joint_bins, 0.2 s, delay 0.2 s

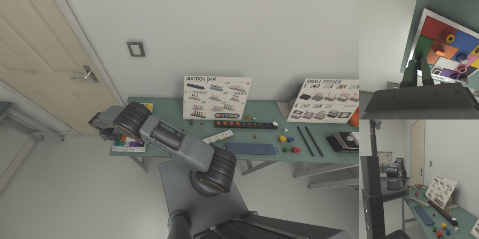R joints -48 65 66 0 50 37, 449 424 56, 0 -1 -100, 19 -98 1, 13. Torso joints 571. Base. Camera 7 146 785, 52 -16 -84, -30 -95 0

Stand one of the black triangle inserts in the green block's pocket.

129 131 126 128 128 127 0 128 128 128 128
